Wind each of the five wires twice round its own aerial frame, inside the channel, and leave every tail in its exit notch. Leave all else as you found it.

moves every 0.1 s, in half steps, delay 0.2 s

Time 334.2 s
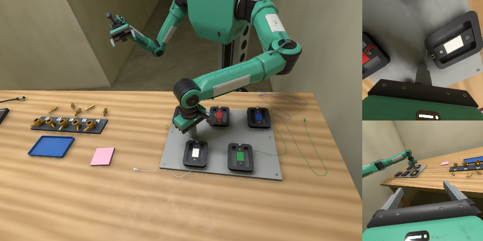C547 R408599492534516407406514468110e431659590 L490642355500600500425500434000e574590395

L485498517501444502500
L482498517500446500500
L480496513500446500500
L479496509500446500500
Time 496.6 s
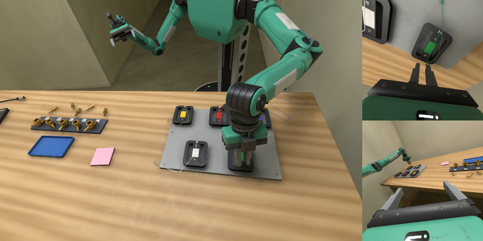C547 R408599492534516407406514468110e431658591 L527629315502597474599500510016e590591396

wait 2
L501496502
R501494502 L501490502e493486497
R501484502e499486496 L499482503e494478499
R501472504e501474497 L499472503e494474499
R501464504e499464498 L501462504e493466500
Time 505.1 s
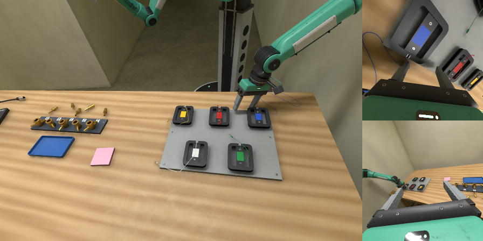C547 R408544492534516407406514468110e431603591 L545641384471595491408470475073e636540412

L502502518501536497500
L502502518501536497486
L501504519501536497500
L499504517501534497485
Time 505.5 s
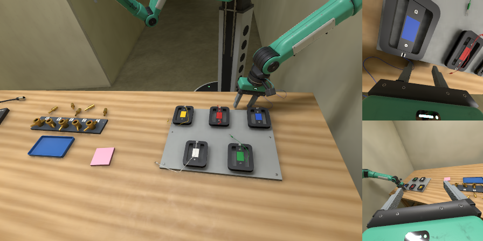C547 R408544492534516407406514468110e431603591 L544642388473596500404473501052e635541412

L497502517499534496500
L493502514498534494491
L490502514497526492500
L488500511497516492500e477504487
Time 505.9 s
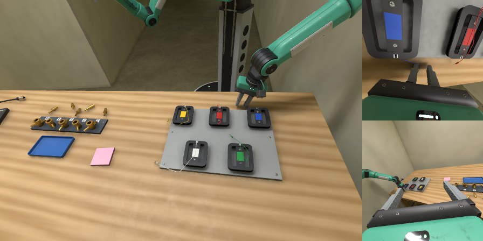C547 R408544492534516407406514468110e431603591 L544643392476597507407475527023e633542411

L493500507498508494500e481502489
hold
hold
hold
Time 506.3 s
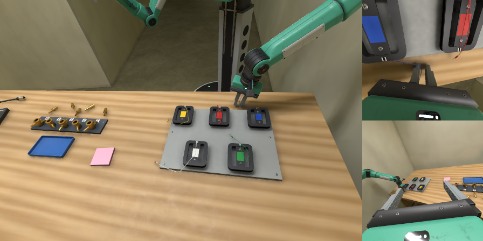C547 R408544492534516407406514468110e431603591 L542644393483598508411481540014e629544409

hold
hold
hold
hold
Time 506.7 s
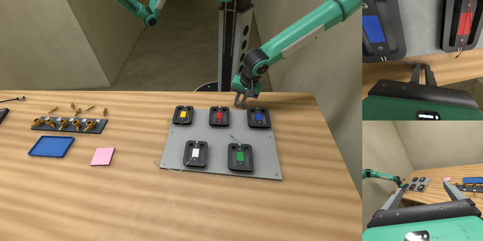C547 R408544492534516407406514468110e431603591 L542644394483598509411481540014e629544409

hold
hold
hold
hold
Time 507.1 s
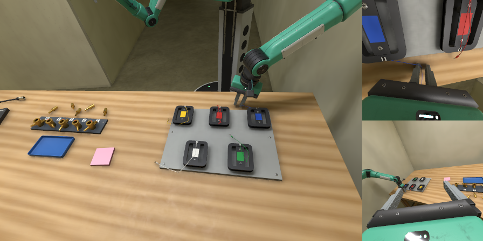C547 R408544492534516407406514468110e431603591 L542644394483598509410481540014e629544409

hold
hold
hold
hold
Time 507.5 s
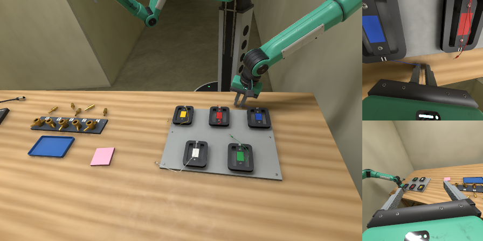C547 R408544492534516407406514468110e431603591 L542644394483598509410481540014e629544409

hold
hold
hold
hold
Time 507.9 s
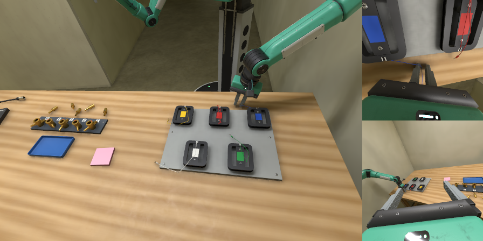C547 R408544492534516407406514468110e431603591 L542644394483598509410481540014e629544409

hold
hold
hold
hold
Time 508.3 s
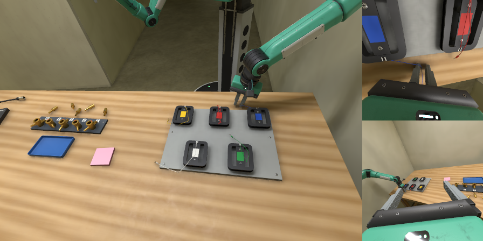C547 R408544492534516407406514468110e431603591 L542644394483598509410481540014e629544409

hold
hold
hold
hold
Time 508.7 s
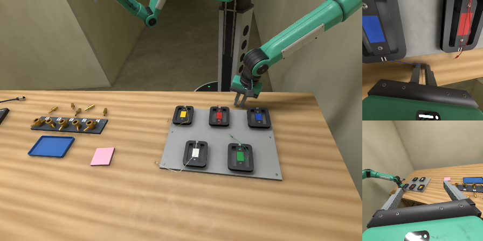C547 R408544492534516407406514468110e431603591 L542644394483598509410481540014e629544409

hold
hold
hold
hold
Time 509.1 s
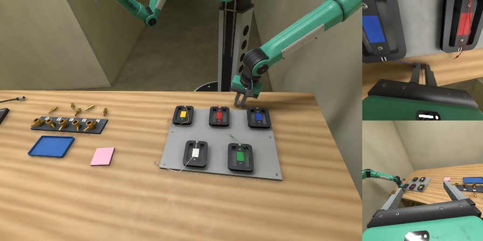C547 R408544492534516407406514468110e431603591 L542644394483598509410481540014e629544409

hold
hold
hold
hold
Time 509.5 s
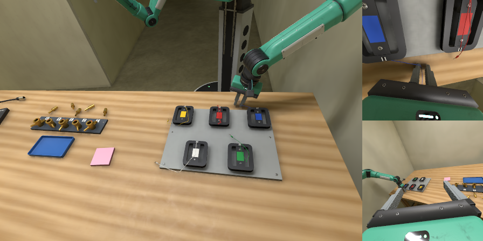C547 R408544492534516407406514468110e431603591 L542644394483598509410481540014e629544409

hold
hold
hold
hold
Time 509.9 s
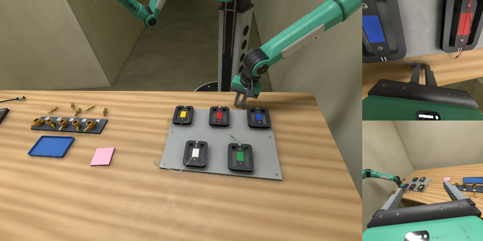C547 R408544492534516407406514468110e431603591 L542644394483598509410481540014e629544409

hold
hold
hold
hold
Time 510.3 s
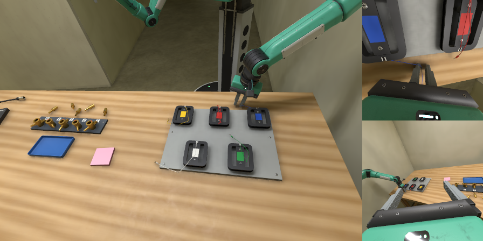C547 R408544492534516407406514468110e431603591 L542644394483598509410481540014e629544409

hold
hold
hold
hold
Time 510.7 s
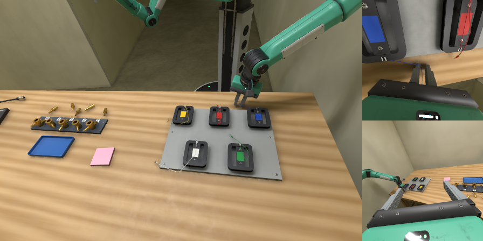C547 R408544492534516407406514468110e431603591 L542644394483598509410481540014e629544409

hold
hold
hold
hold
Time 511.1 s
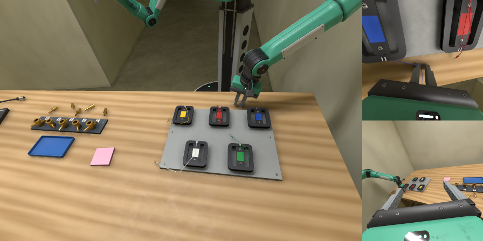C547 R408544492534516407406514468110e431603591 L542644394483598509410481540014e629544409

hold
hold
hold
hold
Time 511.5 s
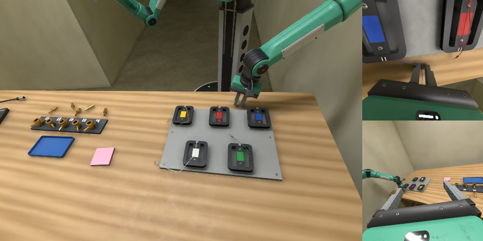C547 R408544492534516407406514468110e431603591 L542644394483598509410481540014e629544409

hold
hold
hold
hold
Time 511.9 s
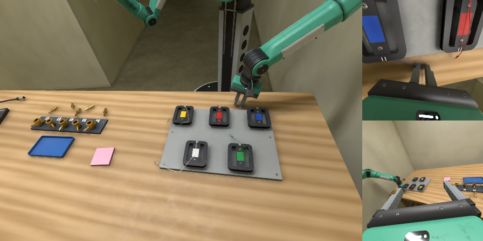C547 R408544492534516407406514468110e431603591 L542644394483598509410481540014e629544409

hold
hold
hold
hold
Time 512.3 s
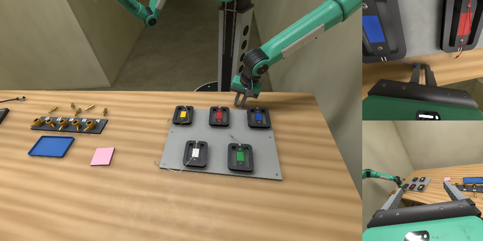C547 R408544492534516407406514468110e431603591 L542644394483598509410481540014e629544409

hold
hold
hold
hold
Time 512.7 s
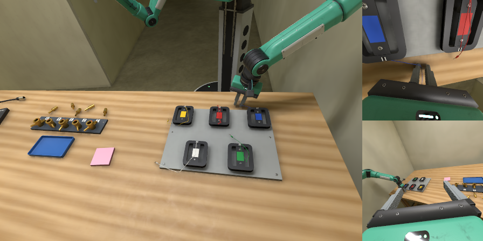C547 R408544492534516407406514468110e431603591 L542644394483598509410481540014e629544409

hold
hold
hold
hold
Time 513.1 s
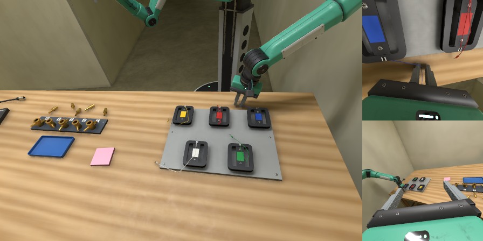C547 R408544492534516407406514468110e431603591 L542644394483598509410481540014e629544409

hold
hold
hold
hold
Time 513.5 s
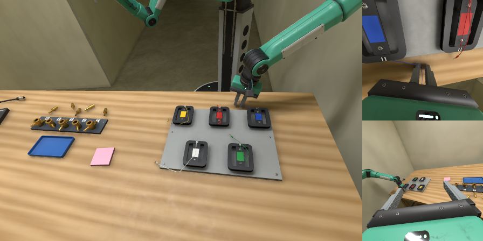C547 R408544492534516407406514468110e431603591 L542644394483598509410481540014e629544409

hold
hold
hold
L484498508498500501497
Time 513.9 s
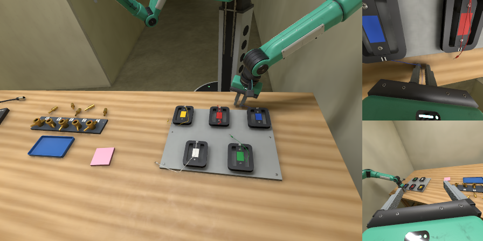C547 R408544492534516407406514468110e431603591 L542644394483598509410481540014e629544409

L470498516
L465496519
L463496517
L463498517
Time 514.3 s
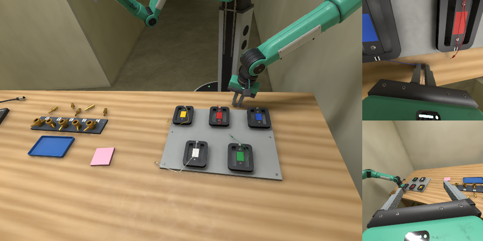C547 R408544492534516407406514468110e431603591 L539644395482598508411481540011e627545408

L463498517
L465496516
L464496514
L464498514
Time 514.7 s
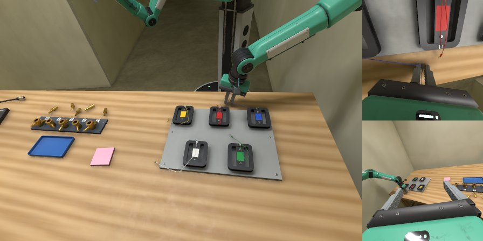C547 R408544492534516407406514468110e431603591 L531644398483598508411481540011e622548406

L465498516
L465498516
L465498516
L465498516
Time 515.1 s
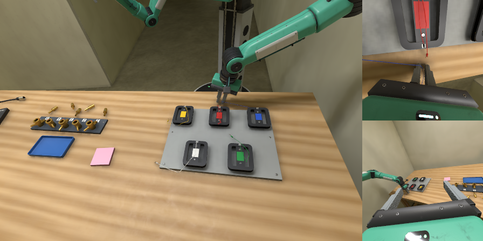C547 R408544492534516407406514468110e431603591 L522644401483598508411481540011e616551404

L465496516
L465496516
L465498516500498500500
L465498516
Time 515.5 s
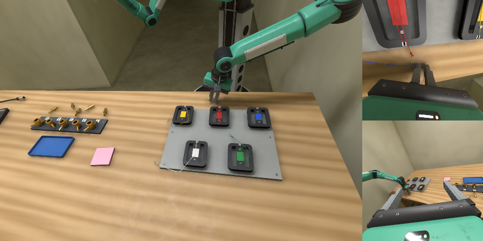C547 R408544492534516407406514468110e431603591 L514644404482598508411481540011e610554403

L464498514500498500500
L464498514500496500500
L465498516
L465498516500498500500
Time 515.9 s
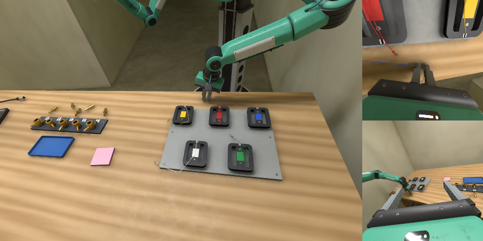C547 R408544492534516407406514468110e431603591 L506644407483598508410481539011e603557402

L465498516500498500500
L467498515500498500500
L465496516500496500500
L464496514
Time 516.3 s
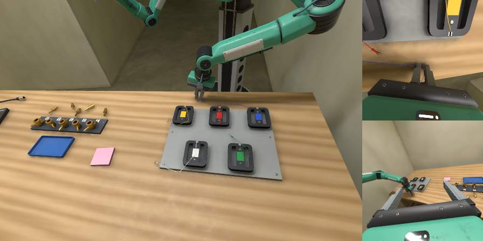C547 R408544492534516407406514468110e431603591 L498644410483598508409481537011e595560402

L466498513500498500500e463504498
L465498516500496500500
L465498516500496500500
L466498513500496500500
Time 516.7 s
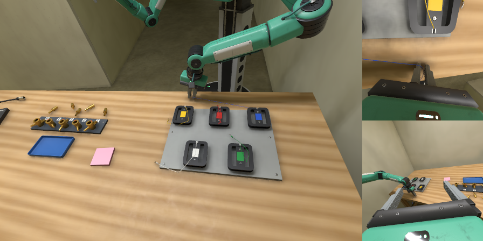C547 R408544492534516407406514468110e431603591 L490644413483598508408481535011e588561401

L466498513501496502500
L472498512
L482498509500498500500
L492498506
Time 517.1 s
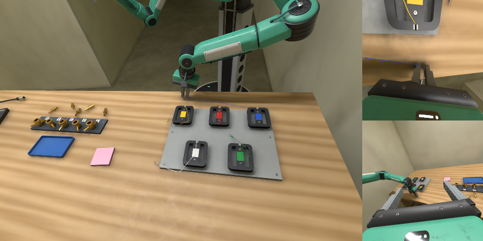C547 R408544492534516407406514468110e431603591 L482644416482598508407481532011e580563402

hold
hold
hold
hold
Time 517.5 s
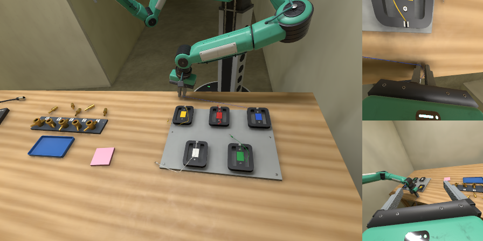C547 R408544492534516407406514468110e431603591 L479644417482598508407481531011e577564402

L502498499
hold
hold
hold
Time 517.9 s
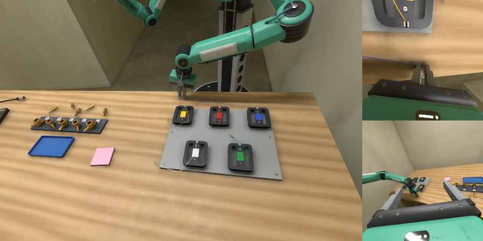C547 R408544492534516407406514468110e431603591 L479644417482598508407481531011e578564402

hold
hold
hold
hold
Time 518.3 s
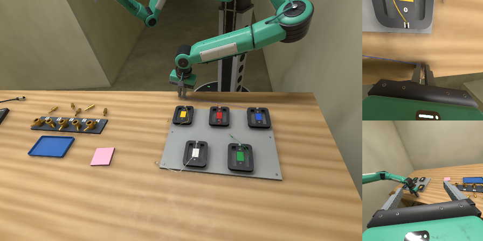C547 R408544492534516407406514468110e431603591 L479644417482598508407481531011e578564402

hold
hold
hold
hold
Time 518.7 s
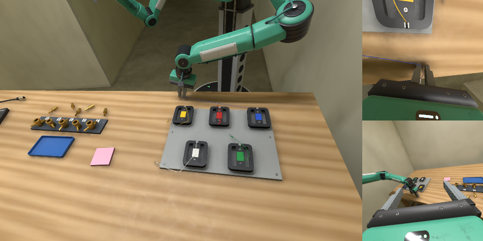C547 R408544492534516407406514468110e431603591 L479644417482598508407481531011e578564402

hold
hold
hold
hold
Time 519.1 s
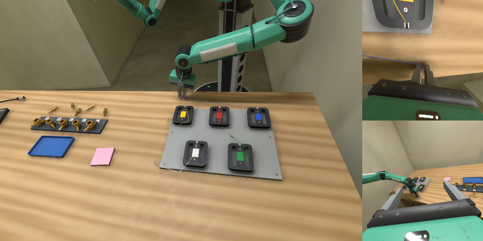C547 R408544492534516407406514468110e431603591 L479644417482598508407481531011e578564402

hold
hold
hold
hold
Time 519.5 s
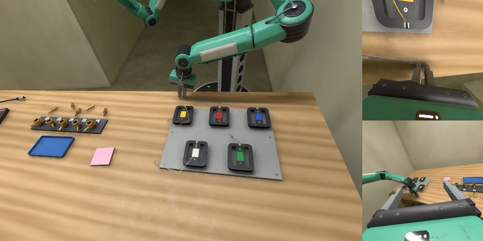C547 R408544492534516407406514468110e431603591 L479644417482598508407481531011e578564402

hold
hold
hold
hold
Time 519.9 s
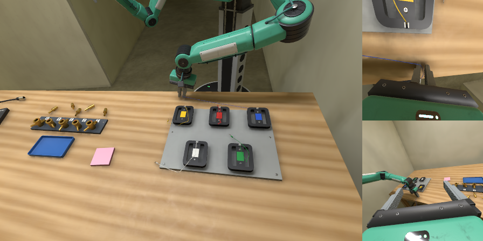C547 R408544492534516407406514468110e431603591 L479644417482598508407481531011e578564402

hold
hold
L503498501500500500489
hold
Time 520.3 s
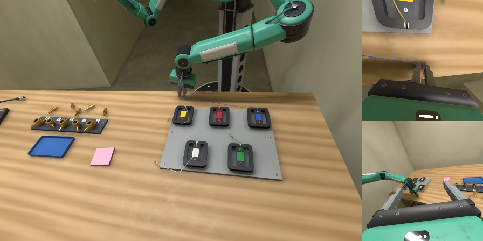C547 R408544492534516407406514468110e431603591 L479644417482598508407481531011e578564402

hold
hold
hold
hold
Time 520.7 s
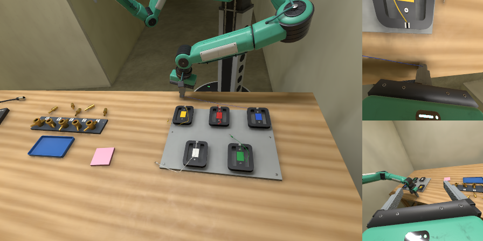C547 R408544492534516407406514468110e431603591 L480644417482598508407481531000e578564402

hold
hold
hold
hold
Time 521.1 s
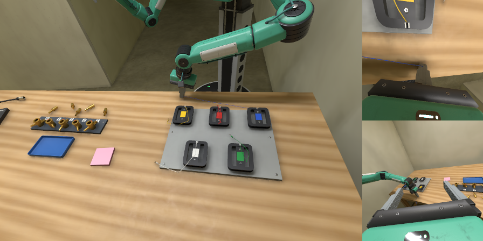C547 R408544492534516407406514468110e431603591 L479644417482598508407481531000e578564402

hold
hold
hold
hold
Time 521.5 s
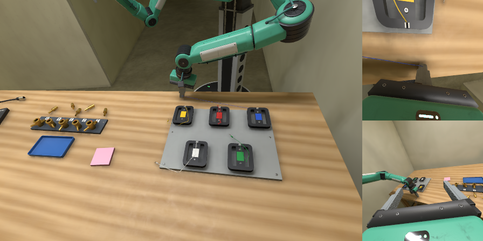C547 R408544492534516407406514468110e431603591 L479644417482598508407481531000e578564402

hold
hold
L497482502
L494466502
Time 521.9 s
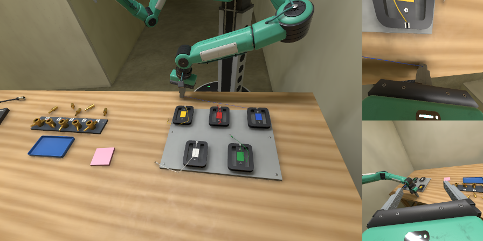C547 R408544492534516407406514468110e431603591 L479644417482598508407481531000e578564402

L495460503
L493462500500498500500
L480472470498490501500
L467482440498482501500
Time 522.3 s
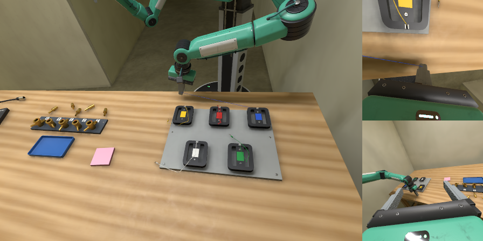C547 R408544492534516407406514468110e431603591 L479637417483598508407481530000e578562401

L465488422498478501500
L466490417497476502500
L472490415495474503500
L477488415495474503500
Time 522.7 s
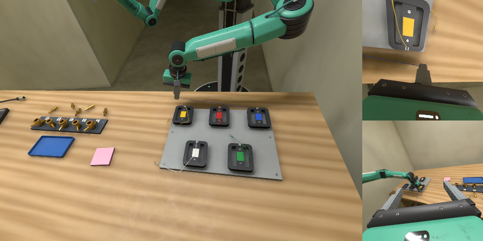C547 R408544492534516407406514468110e431603591 L474634402482598504403482517000e575560401

L481484414495474503500
L486482411495472503500
L492482412498474504500
L497482413498474504500
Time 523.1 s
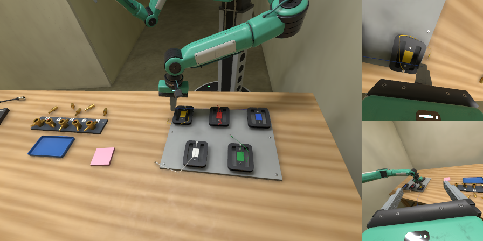C547 R408544492534516407406514468110e431603591 L471632383482598497402482498000e571559401

L502484412496472505500
L506486412497472507500
L512488413497474507500
L517490414499474506500
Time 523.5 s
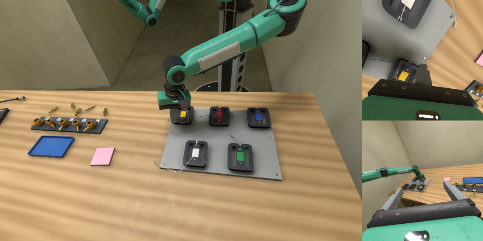C547 R408544492534516407406514468110e431603591 L473630363482598492405480477000e568557401

L522490413498472504500
L525490416498474504500
L532490418496474505500
L538492420496472505500
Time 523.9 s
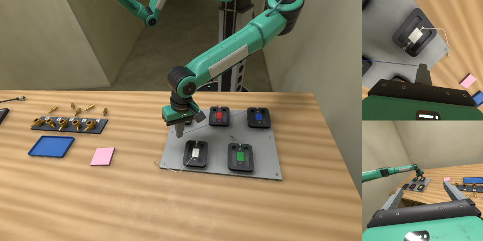C547 R408544492534516407406514468110e431603591 L479629344482598488412479457000e566556401

L543492423497472502500
L545492427497474502500
L541492439495478503500
L532494454495482503500
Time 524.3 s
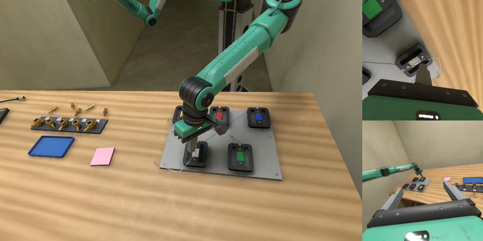C547 R408544492534516407406514468110e431603591 L490629328485597484423478440000e564555401

L516492473497490502500
hold
hold
hold
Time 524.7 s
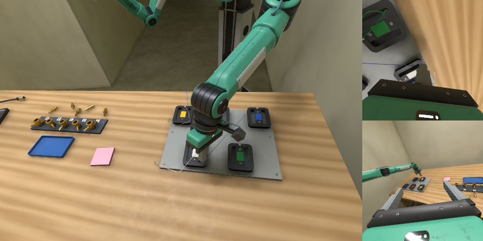C547 R408544492534516407406514468110e431603591 L498629321486597481431477431000e563554401

hold
L521494469495490503500
L550494445491478504500
L565494439489474505500
L570496443487472506500
